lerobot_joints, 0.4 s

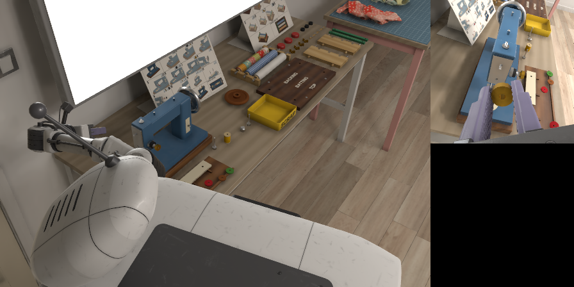R joints 84 112 -103 86 53 -94 -102, 623 -568 341, -19 -86 -48, -92 -1 39, 22. Torso joints 636. Base. Camera -136 308 1266, 28 -69 -66, -93 -38 0
{"j1.pos": 83.6, "j2.pos": 111.9, "j3.pos": -103.2, "j4.pos": 86.1, "j5.pos": 53.4, "j6.pos": -93.8, "j7.pos": -102.2, "grip.pos": 20, "t1.pos": 636.1, "forward.pos": 0.0, "left.pos": 0.0, "turn_left.pos": 0.0}

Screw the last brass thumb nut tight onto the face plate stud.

{"j1.pos": 81.4, "j2.pos": 106.0, "j3.pos": -116.0, "j4.pos": 84.2, "j5.pos": 35.5, "j6.pos": -91.9, "j7.pos": -94.3, "grip.pos": 15, "t1.pos": 636.1, "forward.pos": 0.0, "left.pos": -0.1, "turn_left.pos": 0.0}
